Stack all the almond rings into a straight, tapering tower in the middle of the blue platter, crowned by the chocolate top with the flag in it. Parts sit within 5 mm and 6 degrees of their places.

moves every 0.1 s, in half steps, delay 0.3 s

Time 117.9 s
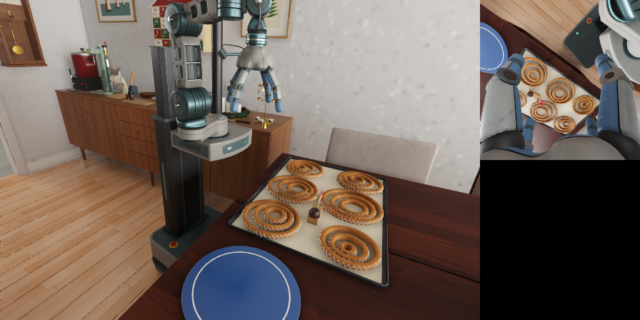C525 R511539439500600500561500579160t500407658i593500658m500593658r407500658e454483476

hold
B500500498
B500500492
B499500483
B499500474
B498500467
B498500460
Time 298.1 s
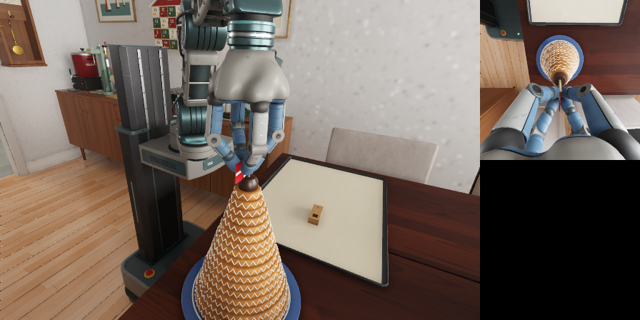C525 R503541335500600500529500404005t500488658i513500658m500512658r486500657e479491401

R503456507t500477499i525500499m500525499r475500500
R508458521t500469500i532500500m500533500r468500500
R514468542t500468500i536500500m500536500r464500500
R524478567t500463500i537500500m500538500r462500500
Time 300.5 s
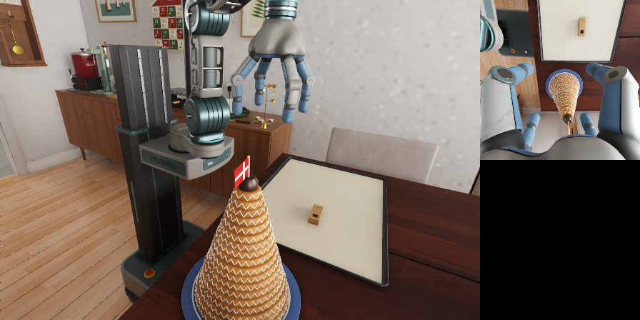C525 R518529377500600500529500404129t500426657i574500658m500574657r426500658e477483434

hold
hold
hold
hold
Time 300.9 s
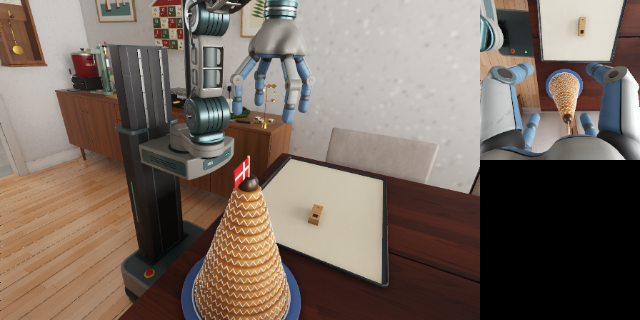C525 R518529377500600500529500404129t500426657i574500658m500574657r426500658e477483434

done
